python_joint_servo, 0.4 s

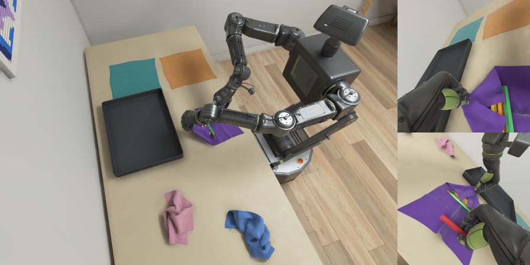R joints 102 30 -104 111 61 -65 76, 490 -40 823, -1 1 -100, 97 26 -1, 10, tips 15 33 124, 21 58 125, 4 57 125, -13 55 122, -27 55 109. L joints 89 6 -83 37 98 -59 -23, 677 8 838, 0 -1 -100, -65 76 0, 0, tips 14 -41 126, 21 -54 127, 3 -50 127, -13 -47 122, -27 -49 109. Torso joints 260. Base. Camera 861 637 1835, -17 -49 -85, -95 32 0
right.servo_j([1.787, 0.526, -1.818, 1.941, 1.072, -1.139, 1.322])
right.gripper.move(0.010)
right.move_thumb(0.015, 0.033, 0.124)
right.move_index(0.021, 0.058, 0.125)
right.move_middle(0.004, 0.057, 0.125)
right.move_ring(-0.013, 0.055, 0.122)
right.move_little(-0.027, 0.055, 0.109)
left.servo_j([1.560, 0.102, -1.446, 0.640, 1.708, -1.026, -0.393])
left.gripper.move(0.000)
left.move_thumb(0.014, -0.041, 0.126)
left.move_index(0.021, -0.054, 0.127)
left.move_middle(0.003, -0.050, 0.127)
left.move_ring(-0.013, -0.047, 0.122)
left.move_little(-0.027, -0.049, 0.109)
torso.move(0.260)
base.move(0.000, 0.000, 0.000)

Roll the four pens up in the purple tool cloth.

right.servo_j([1.785, 0.502, -1.811, 1.911, 1.081, -1.147, 1.325])
right.gripper.move(0.000)
right.move_thumb(0.013, 0.042, 0.121)
right.move_index(0.021, 0.053, 0.124)
right.move_middle(0.004, 0.055, 0.124)
right.move_ring(-0.012, 0.052, 0.121)
left.servo_j([1.541, 0.074, -1.517, 0.630, 1.591, -0.924, -0.118])
left.move_thumb(0.015, -0.055, 0.122)
left.move_index(0.020, -0.047, 0.124)
left.move_middle(0.004, -0.045, 0.124)
left.move_little(-0.027, -0.048, 0.109)
